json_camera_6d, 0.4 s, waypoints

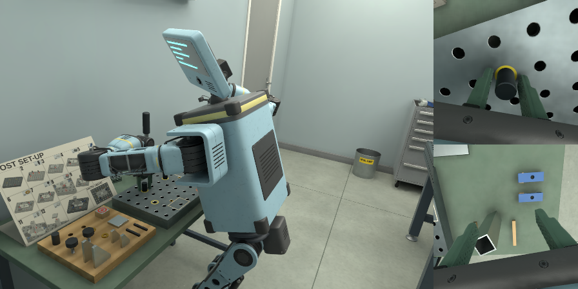R -44 -103 1709, -20 90 40, 33 -32 89, 82. L -328 193 1374, -6 93 35, 85 -13 50, 36. Base. Camera 719, 6 -93 -35
{"right": {"position": [-0.044, -0.103, 1.709], "rotation": [-0.923, -0.305, 0.233, 0.330, -0.321, 0.888], "gripper": 0.082}, "left": {"position": [-0.328, 0.193, 1.374], "rotation": [-0.515, -0.334, 0.789, 0.855, -0.131, 0.502], "gripper": 0.036}, "base": [0.000, 0.000, 0.000]}

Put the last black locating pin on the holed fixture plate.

{"right": {"position": [-0.044, -0.102, 1.709], "rotation": [-0.923, -0.305, 0.233, 0.330, -0.321, 0.888], "gripper": 0.082}, "left": {"position": [-0.326, 0.170, 1.366], "rotation": [-0.514, -0.334, 0.790, 0.855, -0.129, 0.502], "gripper": 0.036}, "base": [0.000, 0.000, 0.000]}
